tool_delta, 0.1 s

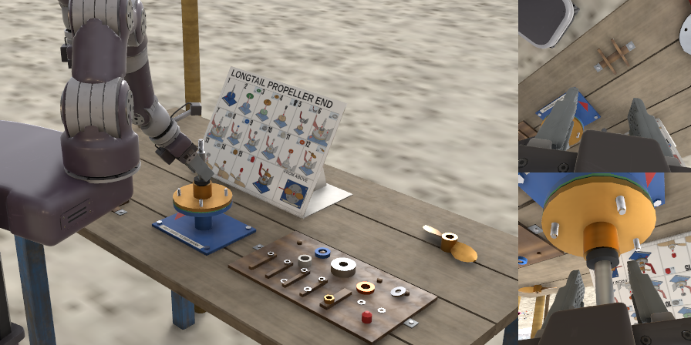R -137 796 1734, 54 80 27, -50 4 86, 52. L -407 639 1831, 0 100 0, 0 0 100, 60. Base. Camera 945, 0 42 91, 100 0 0

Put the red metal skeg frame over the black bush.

R501494463501501500500 L500500500 B500500500
